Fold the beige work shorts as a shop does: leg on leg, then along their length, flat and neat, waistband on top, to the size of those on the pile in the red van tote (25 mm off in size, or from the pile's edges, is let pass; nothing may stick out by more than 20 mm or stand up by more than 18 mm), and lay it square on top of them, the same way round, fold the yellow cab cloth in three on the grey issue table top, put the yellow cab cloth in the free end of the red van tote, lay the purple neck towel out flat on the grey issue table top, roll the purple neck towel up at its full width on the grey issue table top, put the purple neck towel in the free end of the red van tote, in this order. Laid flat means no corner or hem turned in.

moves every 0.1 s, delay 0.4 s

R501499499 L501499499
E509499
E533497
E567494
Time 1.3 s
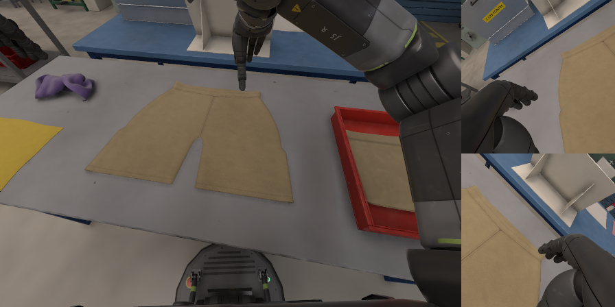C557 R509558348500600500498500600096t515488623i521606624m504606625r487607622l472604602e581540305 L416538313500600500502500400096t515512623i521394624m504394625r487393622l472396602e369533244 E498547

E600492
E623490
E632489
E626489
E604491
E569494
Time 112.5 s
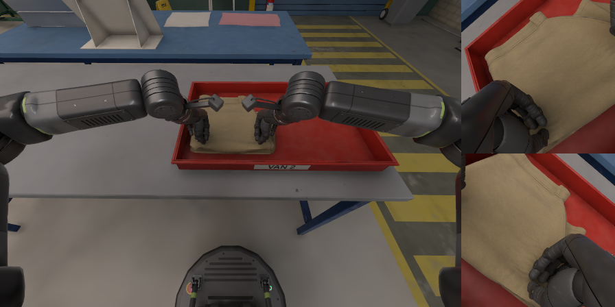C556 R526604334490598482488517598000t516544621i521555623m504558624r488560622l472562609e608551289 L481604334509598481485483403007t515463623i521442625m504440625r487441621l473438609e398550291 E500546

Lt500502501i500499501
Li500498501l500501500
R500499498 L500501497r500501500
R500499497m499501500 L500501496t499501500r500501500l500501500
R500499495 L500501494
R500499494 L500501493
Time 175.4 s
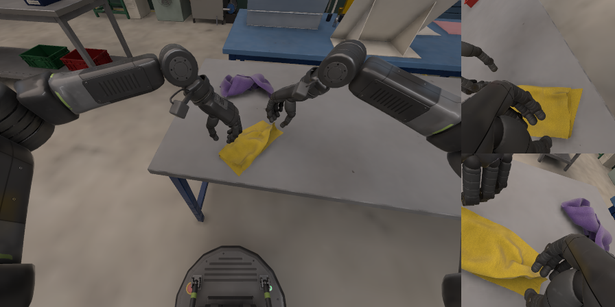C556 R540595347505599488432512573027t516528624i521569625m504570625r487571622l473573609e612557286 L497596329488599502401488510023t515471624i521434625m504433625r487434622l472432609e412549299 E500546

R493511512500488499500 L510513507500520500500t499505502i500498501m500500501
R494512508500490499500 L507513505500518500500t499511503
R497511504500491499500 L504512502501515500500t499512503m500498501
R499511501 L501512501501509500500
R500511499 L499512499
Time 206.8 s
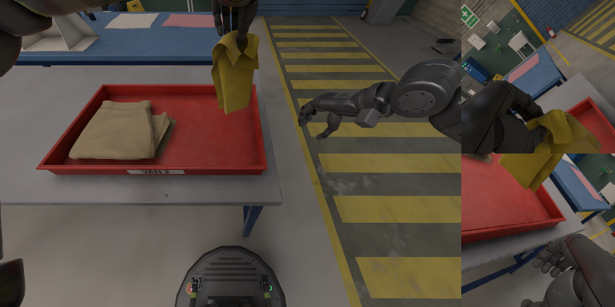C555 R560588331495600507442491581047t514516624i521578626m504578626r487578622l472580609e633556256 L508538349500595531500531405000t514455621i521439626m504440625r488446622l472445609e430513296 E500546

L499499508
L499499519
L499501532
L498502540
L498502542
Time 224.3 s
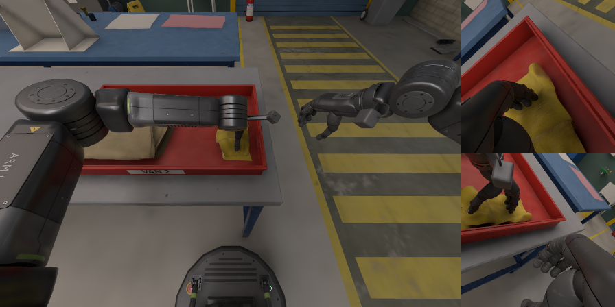C555 R560588332495600507442491581047t514516624i521578626m504578626r487578622l472580609e633556256 L507612347500600501499501400096t516508623i521395624m504396626r487394622l472396602e429552306 E500546

hold
hold
Lm500499500
hold
Lm500499500
hold
Lm500499500
hold
hold
hold
hold
hold
Lt499500500i500499500m499498500r501499500
hold
hold
Lm500499500
L498502499
Lt501500500
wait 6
Lm500500501
hold
Lm500501501
hold
hold
hold
Lm500501500
hold
Lt500499500
L499502499
hold
hold
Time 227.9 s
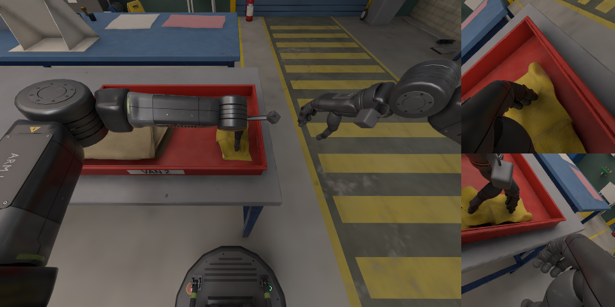C555 R560588332495600507442491581047t514516624i521578626m504578626r487578622l472580609e633556256 L507612347500600501499501400096t516508623i521394624m504394625r488393622l472396602e429552306 E500546

hold
hold
hold
hold
hold
hold
hold
hold
Lt499498501
hold
hold
Lt500499500
hold
hold
hold
hold
Lm501501500
hold
hold
Lt500499500
Lm500501501
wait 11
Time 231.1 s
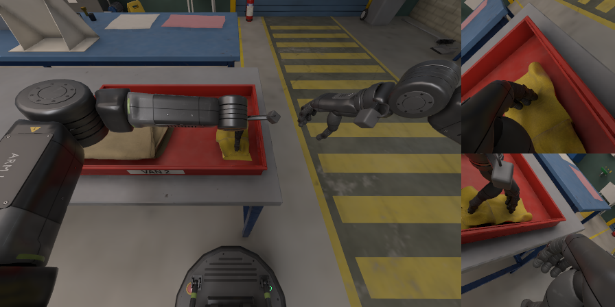C555 R560588332495600507442491581047t514516624i521578626m504578626r487578622l472580609e633556256 L507613347500600501499501400096t516509623i521394624m504394625r488393622l472396602e429552306 E500546

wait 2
L499500499t500496502i500504502m500505501r500504500l501502501
L499497499t500495502i500503501r500503500
L499492499t500498501i500500501m500503501r500500499l501500500
L499487499t499499500i500499500m500503500r500499500l500500501
L499482499t499503500m500500499
L498480498i500503501m500501499r500502500l500502501
L496477498501503500500e494486498
L493475497501507500500t500498500m500502500l500501501e489485497
L486471495502510500500t500497501i499500500m500501500r500503500e478483493
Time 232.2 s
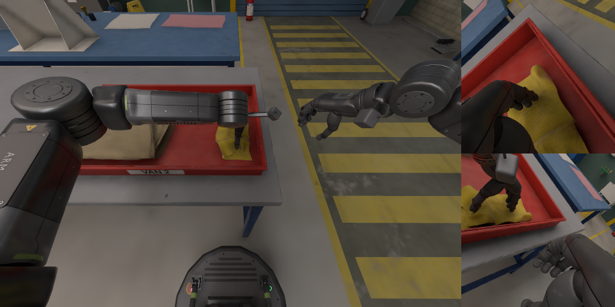C555 R560588331495600507442491581047t514516624i521578626m504578626r487578622l472580609e633556256 L507609347500600500499500400095t515507624i521396625m504398626r488395622l472398604e429550305 E500546

L479468492502512500500t500488502i500504501m500503500r500505500l499501501
L472465490502512499500t500497500i500503500m500504500
L470469487502512499500t500499499m500505500r500505500l500503501
L470476488502512500500t500501499i500502499m500504500l500502501
L472483489501512500500t500498499i500503499m500505500r499505500l500502501
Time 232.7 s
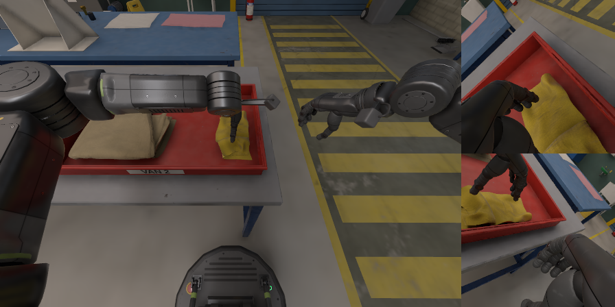C555 R560588331495600507442491581047t514516624i521578626m504578626r487578622l472580609e633556255 L503596345500600503487503401090t515504625i521399626m504400625r488400622l472401605e421542303 E500546

L472487489500511500500t500496500i500504500
L472489489500510500500t500496500i500505500m500505500r500505500l500503501e468496479
L472490488500510500500t500498500i500502500m500501500
L472491488500510500500t500490500i500506500m500503500r500505500l500504501
L471492488500510500500t500499500i500502500r500502500
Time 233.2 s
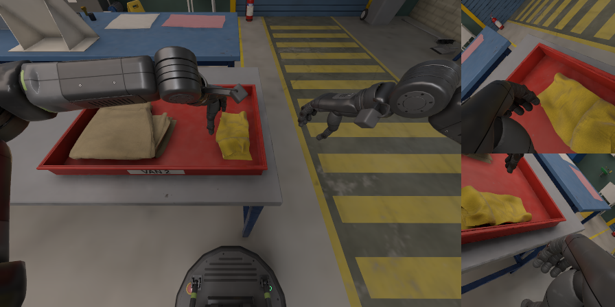C555 R561588331495600507442491581047t514516624i521578626m504578626r487578622l472580609e633556256 L489585340502600505468505405078t515499624i521405625m504407625r487407622l472406607e403539294 E500546

L470493488500510500500t500496500i500505500m500505500r500504500l500504501
L470494488500510500500t500498500i500505500m500505500r500503500
L470496487499510500500i500505500m500505500r500504500l500503500
L475498489499509500500t500497500i500502500m500501500l500502500
L481498492500507500500t500487499i500506500m500503500
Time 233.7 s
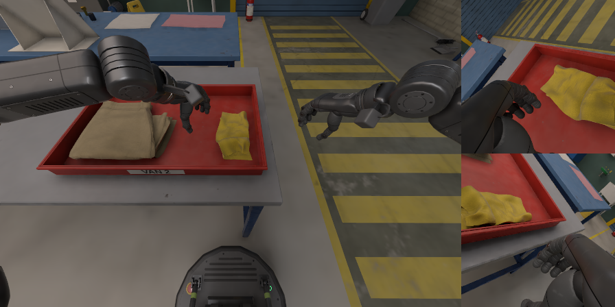C555 R561588331495600507442491581047t514516624i521578626m504578626r487578622l472580609e633556256 L476582335502600505453506412068t515494625i521411625m504412625r487412622l472411609e389540283 E500546

L490499495t500499500i500502500m500501500
Lt500495500i500504500m500503500
Lt500505500i500498500m499500500
L500499499
Li500498500m500499500
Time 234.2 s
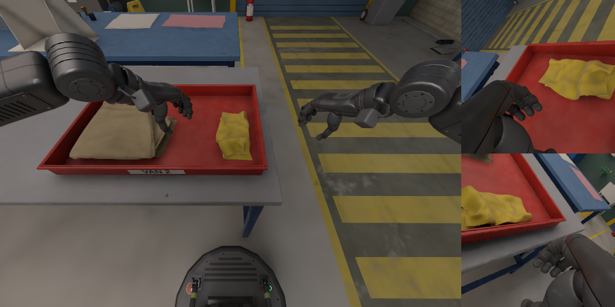C555 R561588331495600507442491581047t514516624i521578626m504578626r487578622l472580609e633556256 L465581331503600505442506419052t515484624i521419625m504417625r488416622l472414609e380542273 E500546

L504499500500498500500
L514500503500495500500
L526503507499492500500t500499500i500501500m500501500r500501500l500501500e521493525
L537505511499488500500e533491535
L543507512499485500500t500497500r500502500l500501500e540492539
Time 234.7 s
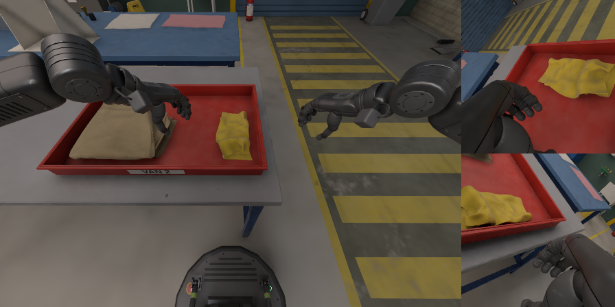C555 R561588331495600507442491581047t514516624i521578626m504578626r487578622l472580609e633556256 L466581331503600505442505419057t515489624i521417625m504417625r488416622l472414609e380542273 E500546

L543509511499484500500t500499500i500501500r500501500l500501500e545493538
L540511509499484501500t500498500i500502500m500501500r500501500l500501500
L536512509500484501500t500501500i500501500
L532514508500484500500t500498500i500501500r500501500l500501500
L528515507500484500500t500499500m500501500
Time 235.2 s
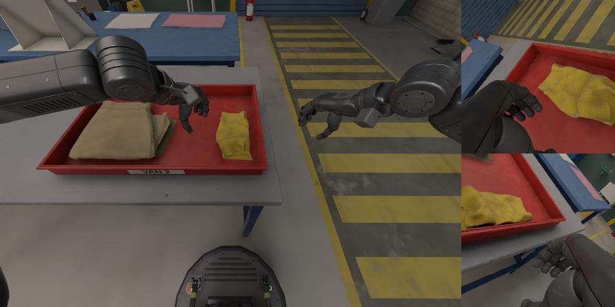C555 R561588331495600507442491581047t514516624i521578626m504578626r487578622l472580609e633556256 L482584336502600503460503409054t515487624i521418625m504418625r488418622l472416609e395539288 E500546

L526516505500486500500t500498500i500501500r500501500l500501500
L525519504500488500500t499500500m500501500r500501500
L521522504500490500500t500498500i500501500r500501500e531508512
L517524503500491500500t500501500m500501500r500501500
L511523502500493500500t500501500
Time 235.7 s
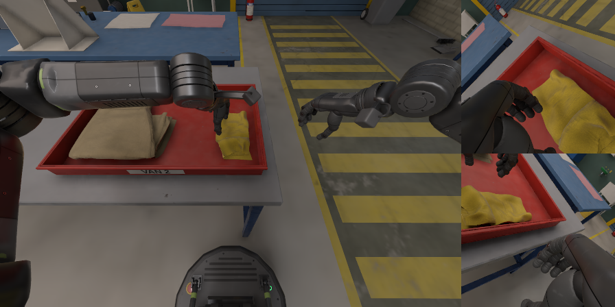C555 R561588331495600507442491581047t514516624i521578626m504578626r487578622l472580609e633556256 L498591340500600502484502401052t515486624i521420625m504419625r488419622l472417609e415539300 E500546

L505522500500495500500t500501500
L501519499
L499518499
L499517499
L499516499
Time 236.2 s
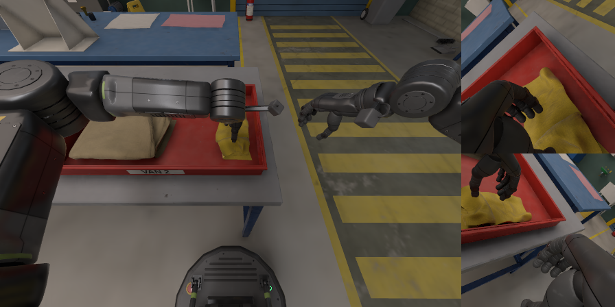C555 R560588331495600507442491581047t514516624i521578626m504578626r487578622l472580609e633556256 L506602341500600501498501400051t515486624i521420625m504420625r488420622l472418609e426545305 E500546

L499514499e502506501
L499510499
L499505499
L499502499
hold
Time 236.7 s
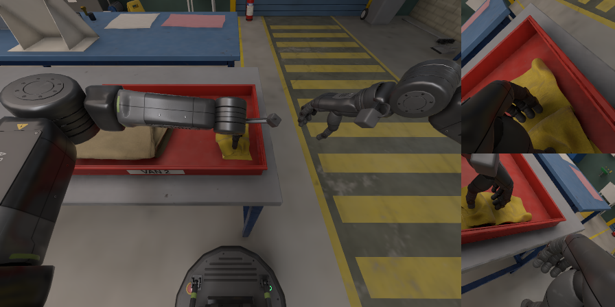C555 R560588331495600507442491581047t514516624i521578626m504578626r487578622l472580609e633556256 L506611341500600502499502400051t515486624i521420625m504420625r488420622l472418609e427549305 E500546

hold
Lt501500500i500499500m500499500r500499500l500499500
L499502498t501503500i500497500m500497500r500497500l500497500
L499501497
L499501496t501504500
L499501495t502506501i500497500m500496500r500497500l500498500
L499501495i500498500m500498500r500498500l500499500
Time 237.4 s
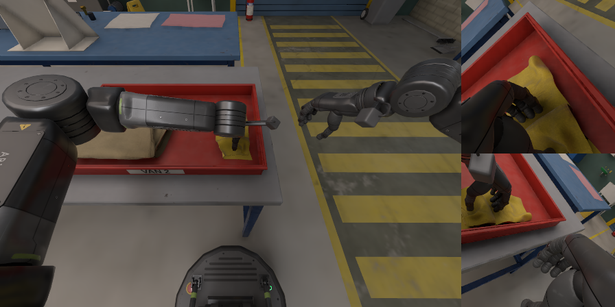C555 R560588331495600507442491581047t514516624i521578626m504578626r487578622l472580609e633556256 L506612341500600502499502400052t514487624i521420625m504419625r488419622l472416609e427550305 E500546

L499501495t501508500i500496500m500495500r500496500l501499500
L499502495t501507500m500498500r500498500l500498500
Lt501509499i500495500m500496500r500496500l501498500
L499502496t501507500i500497500r500497500l500497500
L499502495t501508499i500496500m500495500r500495500l500495499
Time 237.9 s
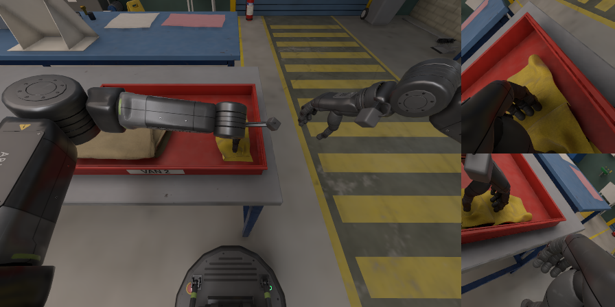C555 R560588331495600507442491581047t514516624i521578626m504578626r487578622l472580609e633556256 L506612340500600502499502400061t515491625i521415625m504415625r488415622l472413609e427550305 E500546

L499501495t501507500i500497500
L499501495t501507499i500496500m500494500r500496500l500496498
L499501495i500496500m500494500r500496500l500497499
Lt500505500i500496500m500493500r500496500l500496499
L498501496i500496500m500493500r500496500l500497499
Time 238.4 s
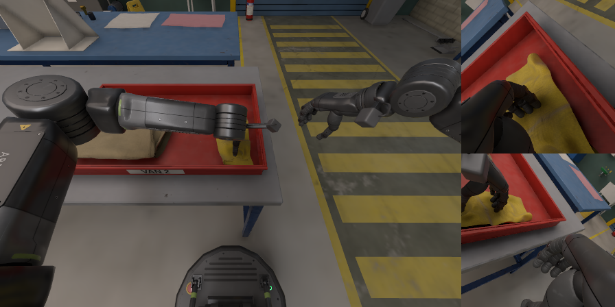C555 R560587331495600507442491581047t514516624i521578626m504578626r487578622l472580609e633556256 L506612339500600502499502400078t516502624i521409626m504409625r488409622l473408608e427550305 E500546

L498501496m500494500
Lt499500500
Lt499494501i500503500m500502500r500504500l500503501
Lt500483502i500508501m500506500r500505500
Lt500472502i500513501m500509500l500503501
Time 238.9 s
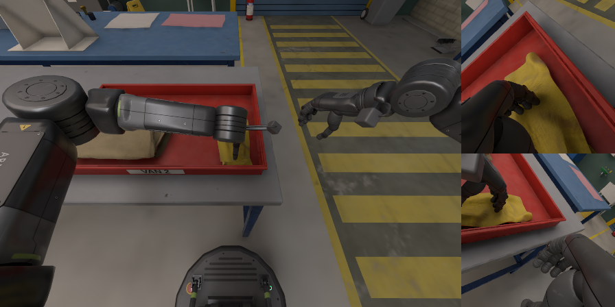C555 R560587331495600507442491581047t514516624i521578626m504578626r487578622l472580609e633556256 L506612337500600502499502400092t516508624i521403626m504400625r487403622l473403606e427550305 E500546

Lt501473501i500511500m500508500r500503500
Lt501486500i500506500r500504500l500503501
Lt501497499m500504500r500506500l500505502
Li500501499m500505500r500508500l500508502
Lt501502499r500507500l500508501
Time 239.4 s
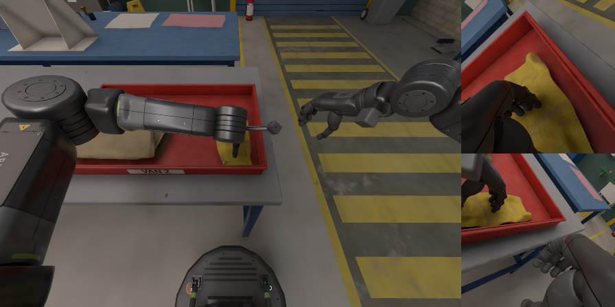C555 R560587331495600507442491581047t514516624i521578626m504578626r487578622l472580609e633556256 L506611337500600501499501400062t514489626i521415626m504408625r487408622l473406607e427550305 E500546

Lt501500499i500502499m500505500r500507500l500507500
Li500503500m500505500r500506500l500505500
Lr500505500l500504500
Li500502500m500503500r500504500l500504500
Lt500499500i500502500m500502500r500504500
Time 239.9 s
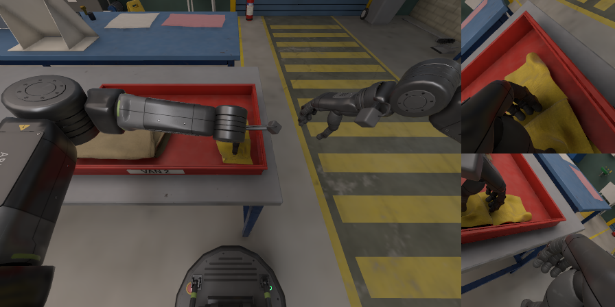C555 R560588331495600507442491581047t514516624i521578626m504578626r487578622l472580609e633556256 L506612337500600501499501400056t515487625i521418625m504414625r488418622l473417609e427550305 E500546

Lm500502500l500502500
Lt500502501i500498501m500498501r500497500l500497500
Lt500510501i500489501m500491501r500487501l500489500
Lt500516500i500483500m500485500r500483501l500482497
L499502499t501516499i500484499m500486499r500483500
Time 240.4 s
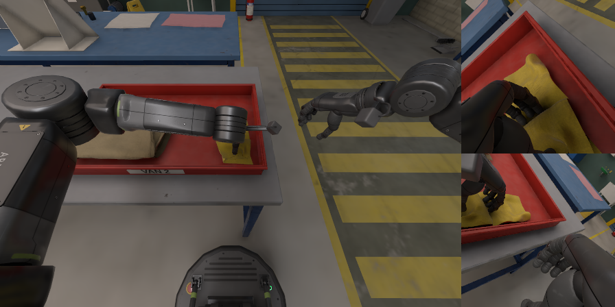C555 R560587331495600507442491581047t514516624i521578626m504578626r487578622l472580609e633556256 L506612337500600501499501400052t515487624i521421625m504419625r488425622l473423609e427550305 E500546

Lt501513499m500489499r500489499
Lt501509499m500493499l500496499
Lt501507499
Lt501506499i500499500m500498500r500497499l500497499
Lm500501500
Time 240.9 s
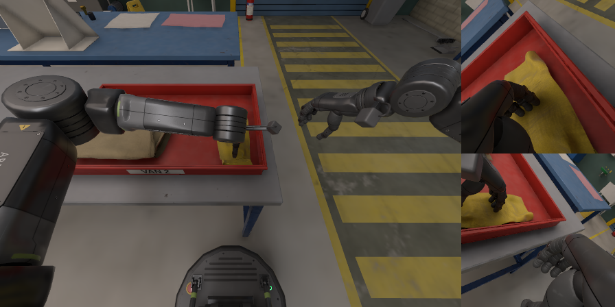C556 R560588331495600507442491581047t514516624i521578626m504578626r487578622l472580609e633556256 L506612337500600501499501400085t514503624i521403625m504403625r488404622l472405607e427550305 E500546

L499501499i500498500m500500501r500497500l500497498
L499501500i500498500l500498499
L499501501t501501500l500498499
L499501501t501501500i500498500m500497500r500498500
L499501501t501500500i500499500r500499500
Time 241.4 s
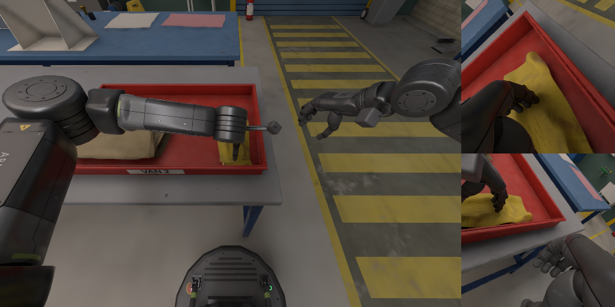C556 R560587331495600507442491581047t514516624i521578626m504578626r487578622l472580609e633556256 L506612337500600501499501400095t515510623i521401625m504400625r487400621l472401605e427550305 E500546

L499501502t501501499i500498500m500493500r500497500l500498499
Lt501500500i500499500m500494500r500499500l500499499
L499501502t500502499i500497499m500492499r500497500l500498499
Lt500499500i500501500m500496499r500501500l499500500
L499500501t500502498i500498499m500493499r500497500l500498499
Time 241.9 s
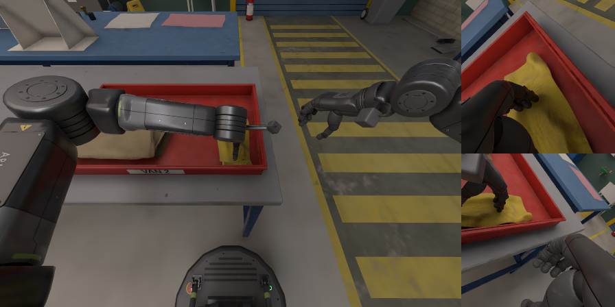C555 R560587331495600507442491581047t514516624i521578626m504578626r487578622l472580609e633556256 L506612338500600502499502400096t515511623i521397625m504399626r487397622l472398604e427550305 E500546

L499500500t500500499
Lt500499500i500495498
Lt500497502i500494498m500502500
Li500493498m500504501
Li500494498
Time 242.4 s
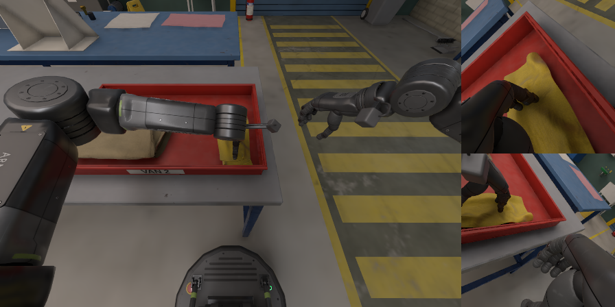C556 R560588331495600507442491581047t514516624i521578626m504578626r487578622l472580609e633556256 L506612339500600502499502400096t515513621i521398626m504390625r487393622l472396602e427550305 E500546

Li500499499
Lt500498500i500502500m500502500
Lt500497500i500502501
Lm500502500
hold
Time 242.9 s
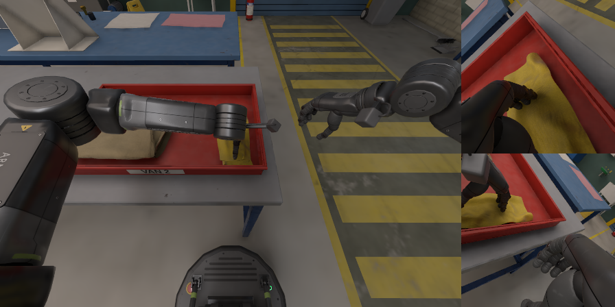C555 R560587331495600507442491581047t514516624i521578626m504578626r487578622l472580609e633556256 L506612339500600502499502400096t516512623i521392623m504392625r487393622l472396602e427550305 E500546

Lt500497501m500502500
hold
hold
Lt500498500m500501501
hold
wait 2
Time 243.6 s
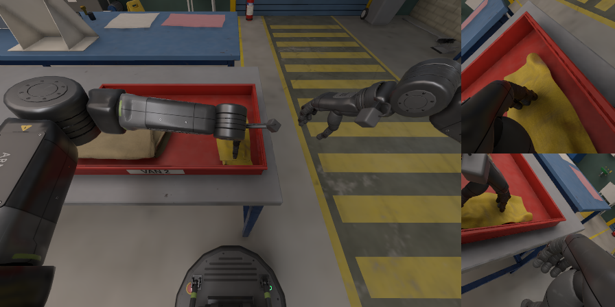C555 R560587331495600507442491581047t514516624i521578626m504578626r487578622l472580609e633556256 L506612339500600501499501400096t516510623i521394624m504394625r487393622l472396602e427550305 E500546

hold
hold
hold
hold
Lm501501500
hold
hold
hold
L499500499
Lt499499500
Lm499500500
hold
hold
hold
hold
hold
Lt500499501
hold
Lm501500500
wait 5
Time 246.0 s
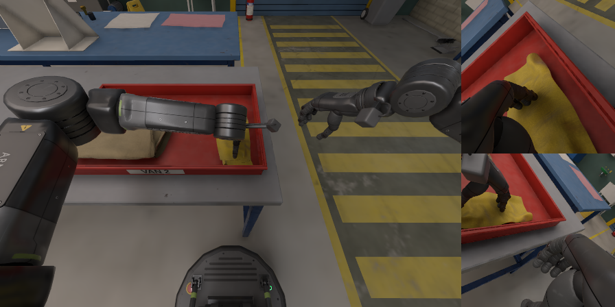C555 R560587331495600507442491581047t514516624i521578626m504578626r487578622l472580609e633556256 L506612339500600501499501400096t515508623i521394624m505394625r487393622l472396602e427550305 E500546

Lt500499500
Lm499500500
hold
hold
Lt501500500
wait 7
Lt500499500
hold
hold
Lm501500500
hold
L499495499
L499488499
L499480500e499488499
L500476502t500501501i500503501m499503500r500503500l500502501e499485499
L501476508499500499500t499502501i500502501m499502500r500502500l500501501e501485499
L504478516498500499500t499500501i500503501m500504500r500504500l500502501
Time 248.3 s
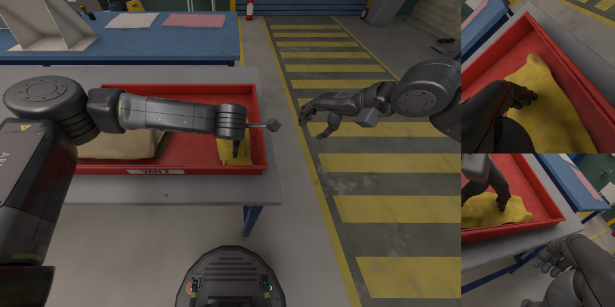C556 R560588331495600507442491581047t514516624i521578626m504578626r487578622l472580609e633556255 L506610339500600502499502400096t516508623i521394624m505394625r487393622l472396602e427549305 E500546

L507482527496500500500
L510487534496500500500t500497500m500502500r500501500l500501501
L511493537495500500500t500497501m500501500r500502500l499500500
L511497535496500500500t500489502i500504501m500504500r500503500l499500500
L509500529497500500500t500499500i500502500m500503500
